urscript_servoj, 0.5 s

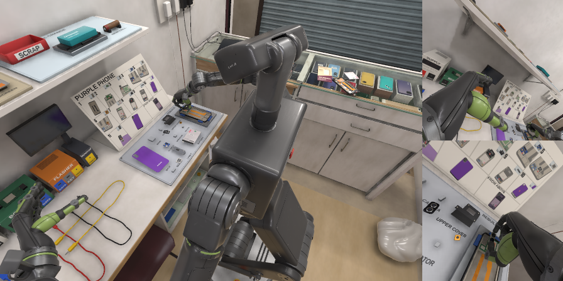R joints 50 62 -57 111 45 -66 47, 508 -288 35, 2 -1 -100, 100 3 2, 12, tips 17 28 106, 17 66 107, 6 44 66, -10 42 59, -22 40 54. L joints -6 47 51 115 109 -68 45, 386 375 309, 29 -94 -18, -95 -28 -11, 96, tips 15 12 123, 21 -106 124, 4 -106 125, -13 -107 122, -28 -104 102. Torso joints 445. Base. Camera -57 413 773, 33 -58 -75, -88 -48 -1
servoj([0.8810, 1.0819, -1.0024, 1.9376, 0.7861, -1.1452, 0.8172]) # right
rq_move(224) # right
set_thumb([0.017, 0.028, 0.106]) # right
set_index([0.017, 0.066, 0.107]) # right
set_middle([0.006, 0.044, 0.066]) # right
set_ring([-0.010, 0.042, 0.059]) # right
set_little([-0.022, 0.040, 0.054]) # right
servoj([-0.0985, 0.8230, 0.8834, 1.9988, 1.9036, -1.1888, 0.7792]) # left
rq_move(0) # left
set_thumb([0.015, 0.012, 0.123]) # left
set_index([0.021, -0.106, 0.124]) # left
set_middle([0.004, -0.106, 0.125]) # left
set_ring([-0.013, -0.107, 0.122]) # left
set_little([-0.028, -0.104, 0.102]) # left
set_torso([0.445])
set_base([0.000, 0.000, 0.0000])

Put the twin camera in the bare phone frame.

servoj([0.8504, 1.0608, -1.0152, 1.9227, 0.7575, -1.1259, 0.8341]) # right
rq_move(255) # right
set_thumb([0.017, 0.031, 0.105]) # right
set_index([0.017, 0.063, 0.106]) # right
set_middle([0.006, 0.044, 0.067]) # right
set_ring([-0.010, 0.041, 0.059]) # right
set_little([-0.021, 0.040, 0.055]) # right
set_base([0.000, 0.000, 0.0001])
